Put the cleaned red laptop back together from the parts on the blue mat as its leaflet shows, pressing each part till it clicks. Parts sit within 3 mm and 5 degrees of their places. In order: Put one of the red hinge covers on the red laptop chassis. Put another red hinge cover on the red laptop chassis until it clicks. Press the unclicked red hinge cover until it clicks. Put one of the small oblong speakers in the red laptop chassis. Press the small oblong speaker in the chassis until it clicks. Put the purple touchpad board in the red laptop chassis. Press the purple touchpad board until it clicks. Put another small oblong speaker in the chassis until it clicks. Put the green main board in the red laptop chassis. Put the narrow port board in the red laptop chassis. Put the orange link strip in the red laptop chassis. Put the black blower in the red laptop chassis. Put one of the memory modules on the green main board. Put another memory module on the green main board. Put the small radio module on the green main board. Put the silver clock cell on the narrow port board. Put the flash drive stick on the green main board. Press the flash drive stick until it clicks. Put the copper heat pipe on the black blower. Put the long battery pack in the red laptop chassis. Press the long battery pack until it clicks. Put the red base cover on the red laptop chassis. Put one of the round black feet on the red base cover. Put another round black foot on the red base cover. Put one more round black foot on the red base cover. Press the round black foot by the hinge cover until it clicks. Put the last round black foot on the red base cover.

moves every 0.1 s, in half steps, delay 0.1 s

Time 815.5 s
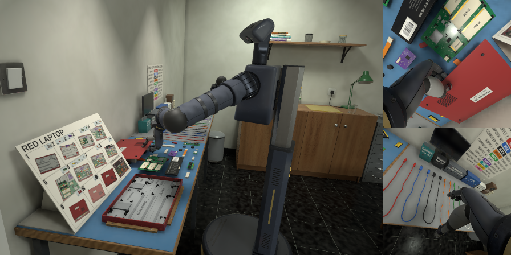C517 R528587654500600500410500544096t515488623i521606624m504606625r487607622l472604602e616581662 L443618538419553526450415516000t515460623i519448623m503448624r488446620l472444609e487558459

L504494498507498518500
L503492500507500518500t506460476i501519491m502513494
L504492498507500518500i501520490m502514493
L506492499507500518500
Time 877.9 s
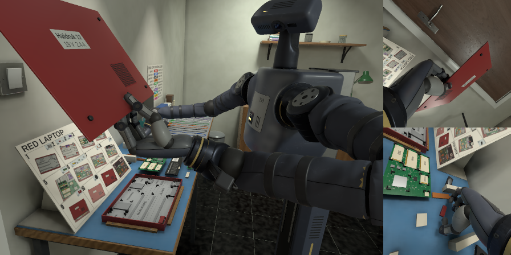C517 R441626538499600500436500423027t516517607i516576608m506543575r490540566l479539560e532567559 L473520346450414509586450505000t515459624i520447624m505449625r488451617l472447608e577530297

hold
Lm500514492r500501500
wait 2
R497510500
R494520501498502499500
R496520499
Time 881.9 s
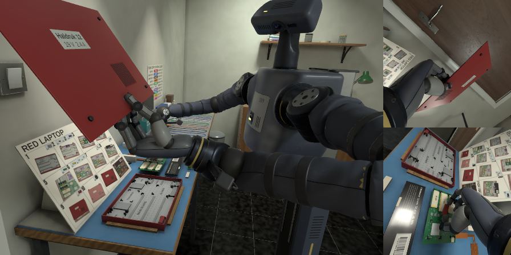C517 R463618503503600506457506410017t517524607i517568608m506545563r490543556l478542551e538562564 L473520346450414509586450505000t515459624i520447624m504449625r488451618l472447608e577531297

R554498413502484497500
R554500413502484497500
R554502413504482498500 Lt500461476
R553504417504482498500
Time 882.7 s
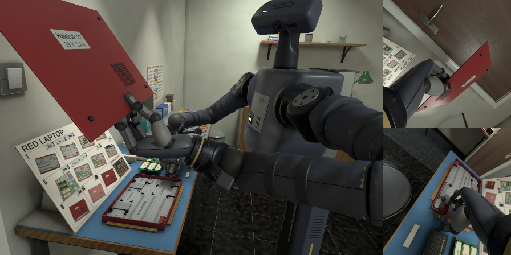C517 R488620467502599513481514403017t517524607i517568608m506545563r490543556l478542551e530576551 L473520346450414509586450505000t515459624i520447624m504449625r488451618l472447608e577531297

R513518480500496500500
R505516494500498500500
hold
hold
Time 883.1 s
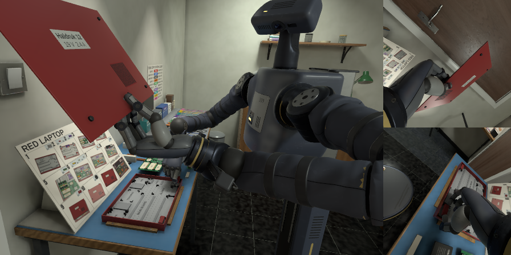C517 R490623464502599514484514402017t517524607i517568608m506545563r490543556l478542551e530579549 L473520346450414509586450505000t515459624i520447624m504449625r488451618l472447608e577530297

hold
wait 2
R500508500
R501514498t498503498
R501514498
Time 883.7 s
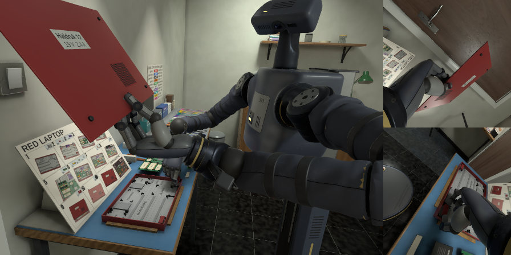C517 R490624464502599514483514402017t517524607i517568608m506545563r490543556l478542551e530579549 L473520346450414509586450505000t515459624i520447624m504449625r488451618l472447608e577530297

R500510500
R500506500
hold
hold
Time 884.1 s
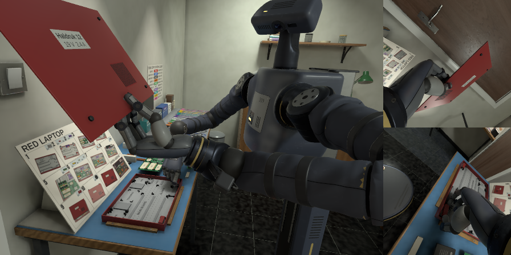C517 R490626464502599514483514402017t516524607i517568608m506545563r490543556l478542551e530580549 L473520346450414509586450505000t515459624i520447624m504449625r488451618l472447608e577530297

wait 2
Rt500501499i501497499
Rt501500500i500499500
Rt500498500i500502500
Rt499497500i499503500
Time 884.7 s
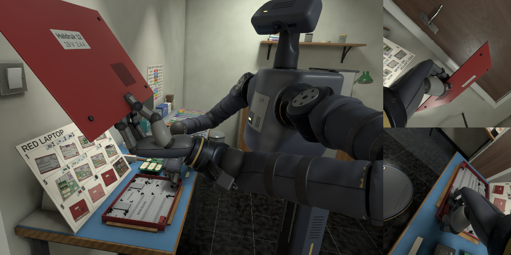C517 R490626464503599514483514402018t517523607i517568608m506545563r490543556l478542551e530580549 L473520346450414509586450505000t515459624i520447624m504449625r488451618l472447608e577531297

Rt499497500i499504500
Rt500499500i500503500m500499504r500499502l500499501
Ri500502500m500500506r500498506l501498505
Rm500500506r500498504l500499503
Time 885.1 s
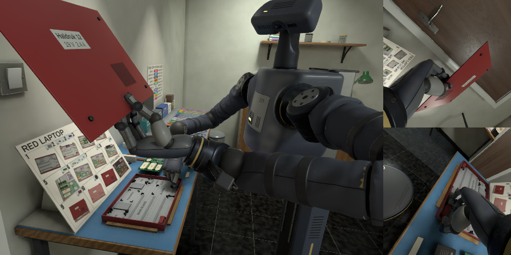C517 R490626464503599514483514402022t516520607i517572608m506544565r490543557l478541552e530580549 L473520346450414509586450505000t515459624i520447624m504449625r488451618l472447608e577530297

R500494500m500500506r500497504l501498505
R500488500m500499505r500498504l500499504
R500488500m500499504
Rm500500502
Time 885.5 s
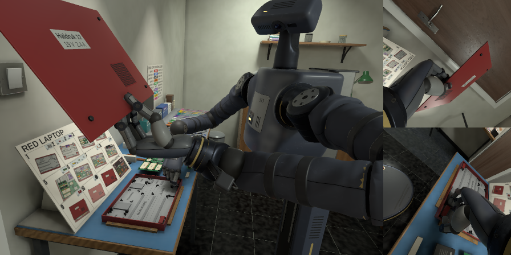C517 R490624463502599514483514402022t516521607i517573608m506544573r490539563l478539558e530579549 L473520346450414509586450505000t515459624i520447624m504449625r488451618l472447608e577530297

R499498502r500500502l501500501
Rl501500501
Rr500501501
R502500501t501506500i500495500r500501501
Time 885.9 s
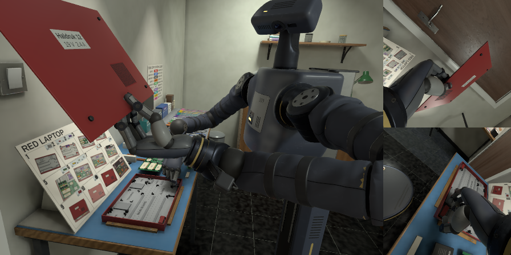C517 R490624464502599514483514402022t516521607i517573608m506544574r490539565l479539559e530579549 L473520346450414509586450505000t515459624i520447624m504449625r488451618l472447608e577530297

R502500504
R502500504i501495500
R502500504500498500500i501495500
R502500504i501495500
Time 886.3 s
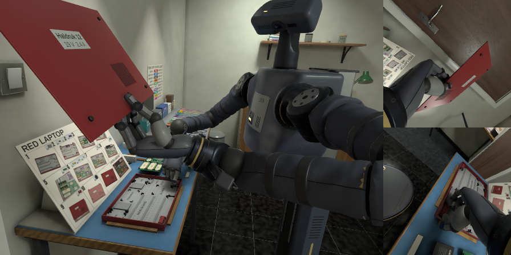C517 R490624464502599514484514402013t517527607i518566608m506544574r490540566l479539559e530579550 L473520346450414509586450505000t515459624i520447624m504449625r488451618l472447608e577530297

R501498506t500501500i500495500
Rt500503499i500495500
R500500503t500504499i500495500
Rt501504500i501495500
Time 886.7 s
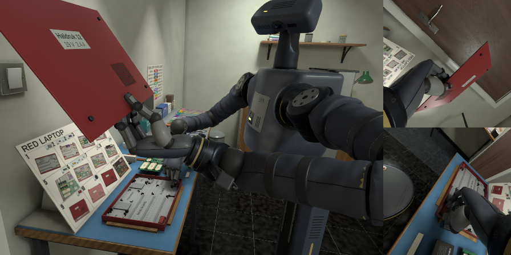C517 R490624465502599514484514402007t517530606i518560608m506544574r490540566l479539559e531578550 L473520346450414509586450505000t515459624i520447624m504449625r488451618l472447608e577530297

R500500503t501504500i501495500
R500504503t500503500i501495500
R502508501t500503500i501495500
R502512501t499503500i500495500
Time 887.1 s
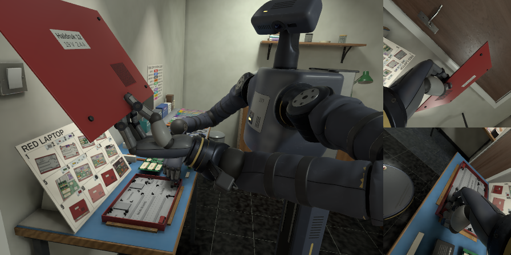C517 R490624466502599514484514402001t518533607i519555608m506544574r490540566l479539559e531578551 L473520346450414509586450505000t515459624i520447624m504449625r488451618l472447608e577530297

R500512500t500504500i500497499
R500512500t500504500
R500516503t500504500
R499518504t500504500
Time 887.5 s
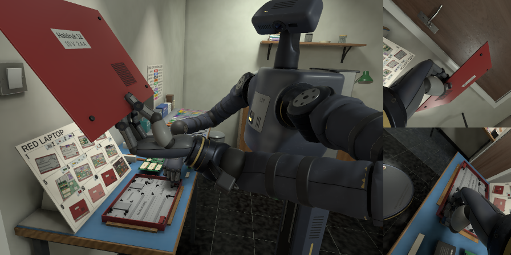C517 R491626465502599513484513402000t517537607i520550606m506544574r490540566l479539559e532579550 L473520346450414509586450505000t515459624i520447624m504449625r488451618l472447608e577530297

R499520504t500504500
R499522504t500504500
hold
hold
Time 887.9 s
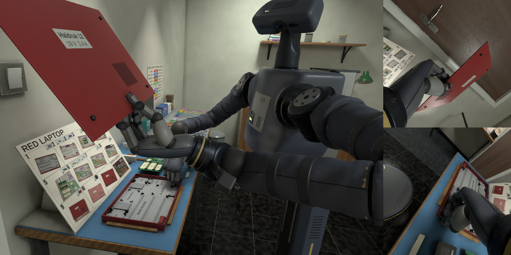C517 R491626465501599512484512402000t517539606i520551606m506544574r490540566l479539559e532579550 L473520346450414509587450505000t515459624i520447624m504449625r488451618l472447608e577530297

R499524504
R499526504
hold
R498526506t500498501i499502502
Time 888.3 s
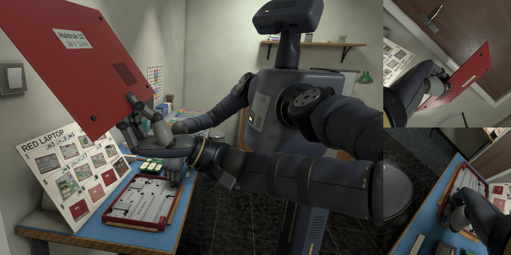C517 R491626465501599512484512402000t518539605i520551606m506544574r490540566l479539559e532579551 L474520346450414509587450505000t515459624i520447624m504449625r488451618l472447608e577530297

Rt501508496i501494497m500500499r500500499l500500499
Rt502517490i503486491m500500497r500500497l500500497
R498522506t504523484i505481485
R497510508m500500497r500500497
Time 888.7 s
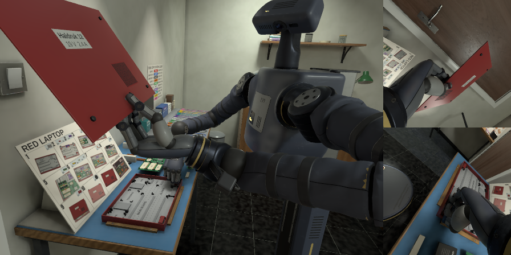C517 R491626465501599512484512402000t518539604i520549605m506544571r490540563l479539557e532579550 L473520346450414509587450505000t515459624i520447624m504449625r488451618l472447608e577531297

R497496508t504523484m500500497r500500497l501501498
R498480506t504524483i505481484m500500497l501501498
R500468503i505479483m500500497r500500497l501501498
R502470501t504524482m500500497r500500497l500500498
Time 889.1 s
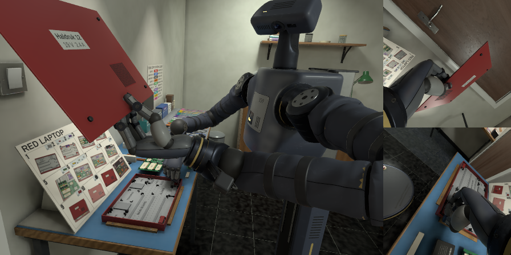C517 R490622466502599513484514402000t518541606i519550607m507544568r490540560l479540555e531577551 L472520346450414509586450505000t515459624i520447624m504449625r488451618l472447608e577531297

R500484500t504524481m500500497l500500498
R500496500t504523483i505480484m500500497r500501498l500500498
Rt504522484i505481485l500501498
R500500500t503520486i504483487m500501498r499501499
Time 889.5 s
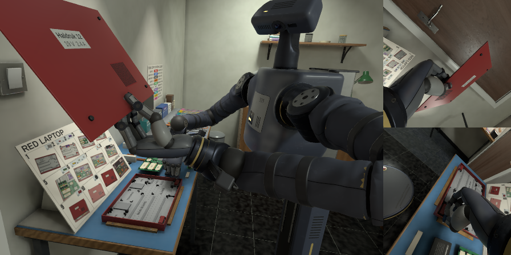C517 R490620466502599514484514402000t518541606i519550607m507544564r491541558l479541552e530577551 L473520346450414509586450505000t515459624i520447624m504449625r488451618l472447608e577530297

R500498500t502515489i503488490m500500497r499501497l500501498
R500496500t502511492i503491493m500501497
R502494501500502500500t501509493i502493494m500501497l500501498
Rt501505496i502496497m500501497r500501498l500501498
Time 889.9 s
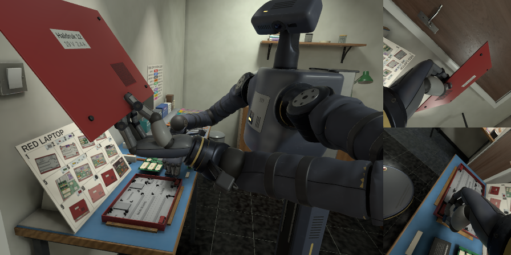C517 R490619466502599514484514402000t518541606i519551607m507545561r490542555l478542550e530577551 L473520346450414509586450505000t515459624i520447624m504449625r488451618l472447608e577530297

Rt500500499i501500500m500501498r500501498
Rt500499499i500501500m500500502r500502500l500500501
R500500500m500499505r500500503l501499503
Rt501499500i499502501m500499505r500500502l501499502
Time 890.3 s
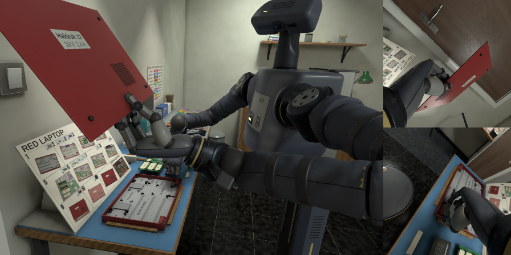C517 R491619466502599514483514402000t517539605i520552607m507545561r490543554l478542549e530577551 L473520346450414509586450505000t515459624i520447624m504449625r488451618l472447608e577530297

Rt515507502i498517510m500497511r500497503
Rt534521498i498547514m498507540r500497525l502497510
Rt541535487i503571502m497550560r497523558l499502535
Rt530544475i507572479m498605531r492578555l489537552
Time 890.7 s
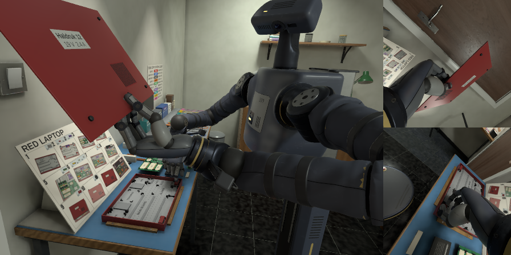C517 R490619466502599514483514402003t550557605i518599622m505552606r490538585l478536564e530577551 L473520346450414509586450505000t515459624i520447624m504449625r488451618l472447608e577530297

Rt508545469i509544476m500595501r492606513l482583525
Rt496531477m501554481l484574501
Rt491516488i502501499m500514490r500525487l489540484
Rt495501501i496483515m500494504r501499500l498509492
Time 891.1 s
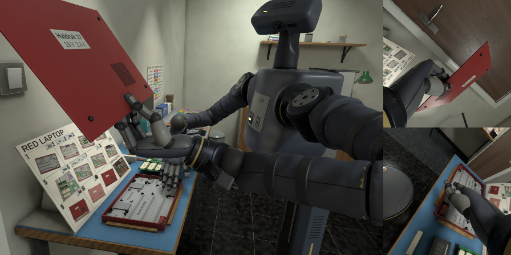C517 R490619466503599514483514402028t559601574i527642599m504647608r482641602l462617591e530577551 L473520346450414509586450505000t515459624i520447624m504449625r488451618l472447608e577530297

Rt496484510i490453528m499450518r502470516l499493505
Rt489469513i490425524m500409497r504424506l505456514
Rt477458507i496428510m502414463r507409469l514426492
Rt472459497i500455500m503450450r506436452l515435465
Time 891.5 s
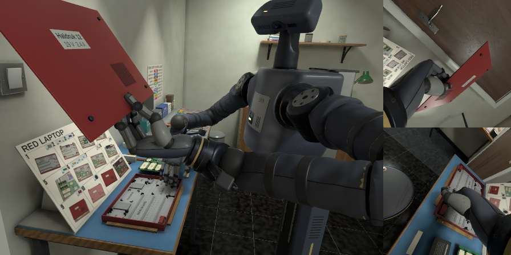C517 R490619466502599514483514402000t549580586i515582629m503573619r485582618l463589603e530577551 L473520346450414509586450505000t515459624i520447624m504449625r488451618l472447608e577530297

Rt478472495i501482497r503478458l517469461
Rt488486496i500495499l506495477
Rt495495498i500497499m500499497r500500493l500500492
R498498499497500500500t497498498i501496499l500500496
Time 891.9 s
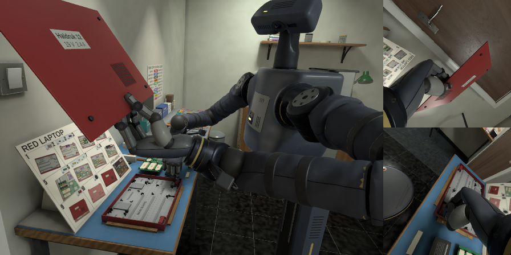C517 R490619466502599514483514402000t523546581i517552626m506544575r490540567l478539562e530577551 L473520346450414509586450505000t515459624i520447624m504449625r488451618l472447608e577530297

R492492497493500502500
R485490496488500503500
R484496495485500503500
R485504493486500502500
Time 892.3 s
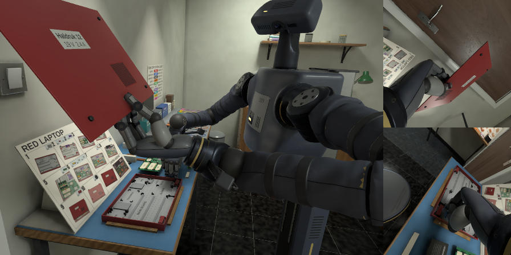C517 R488618464501600506483506402000t521545580i517548625m506543574r490540566l478539560e531576552 L473520346450414509586450505000t515459624i520447624m504449625r488451618l472447608e577530297

R488510493489500502500
R492512497493500502500 L500498500
hold
R499502502
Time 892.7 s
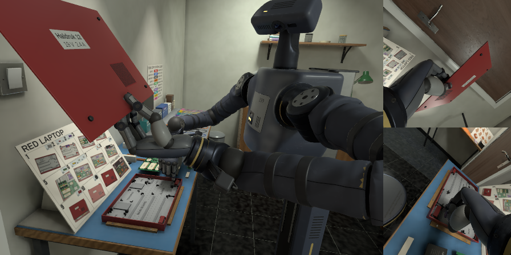C517 R486620463500600500483500401000t521545580i517548625m506543574r490540566l478539560e532577552 L473520346450414509586450505000t515459624i520447624m504449625r488451618l472447608e577530297

hold
hold
hold
R501504498
R501508498
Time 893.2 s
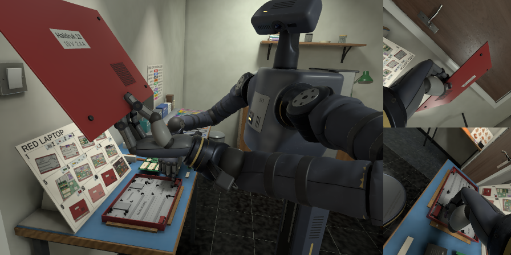C517 R486620463500600500483500401000t521545580i517548625m506543574r490540566l478539560e532577552 L473520346450414509586450505000t515459624i520447624m504449625r488451618l472447608e577530297

R500510500
R500508500
R501506498
R504504498
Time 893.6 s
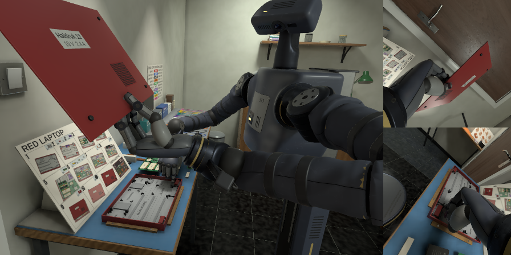C517 R486622463500600500483500401000t521545580i517548625m506543574r490540566l478539560e533578552 L473520346450414509586450505000t515459624i520447624m504449625r488451618l472447608e577530297

hold
R504500501
R506500499
hold
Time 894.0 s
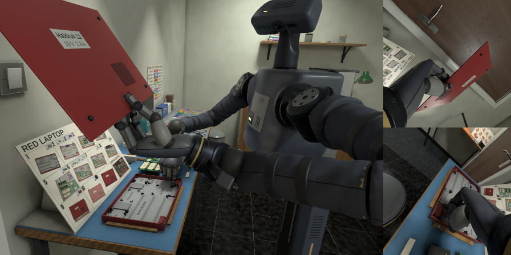C517 R487623463500600500483500401000t521545580i517548625m506543574r490540566l478539560e533578552 L473520346450414509586450505000t515459624i520447624m504449625r488451618l472447608e577530297

R503500500
hold
hold
R500492500i500499500
R499484502
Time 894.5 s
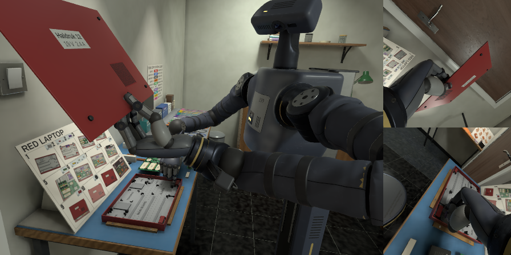C517 R487622463500600500483500401000t521545580i517548625m506543574r490540566l478539560e533577552 L473520346450414509586450505000t515459624i520447624m504449625r488451618l472447608e577530297

R497484500
R497490500
R500494500
hold
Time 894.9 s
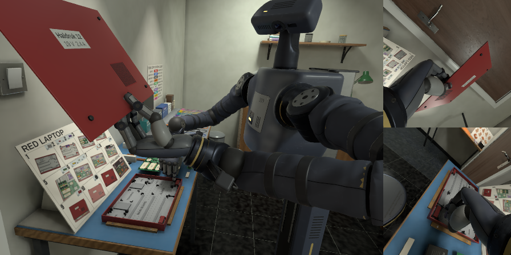C517 R487620463500600500483500401000t521545580i518547624m506543574r490540566l478539560e532577552 L473520346450414509586450505000t515459624i520447624m504449625r488451618l472447608e577530297

hold
R500500500
R502500501
R509500504
R516500505
R518500506
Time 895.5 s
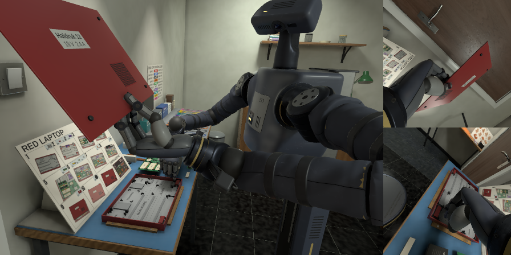C517 R488619463500600500483500401000t521545580i518547624m506543574r490540566l478539560e534576553 L473520346450414509586450505000t515459624i520447624m504449625r488451618l472447608e577530297

R514502505
R508506503
R502510501
R500512500
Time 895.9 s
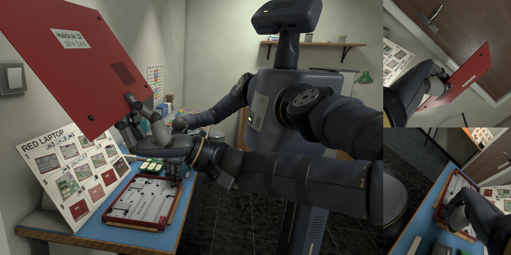C517 R490620464500600500483500401000t521545580i518547624m506543574r490540566l478539560e535576555 L473520346450414509586450505000t515459624i520447624m504449625r488451618l472447608e577530297

R500512500
R500512500
R500514503i499502501
R500518503
